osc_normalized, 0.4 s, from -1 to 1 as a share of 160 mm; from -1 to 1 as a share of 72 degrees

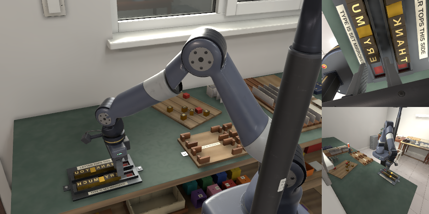R 361 378 53, 0 -6 -100, 100 3 0, 31. Base. Camera -387 527 728, 80 -32 -50, -36 -93 1

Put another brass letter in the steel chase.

[0.307, -0.435, 0.153, 0.007, 0.002, 0.269, 0.44, 0.000, 0.000, 0.000]
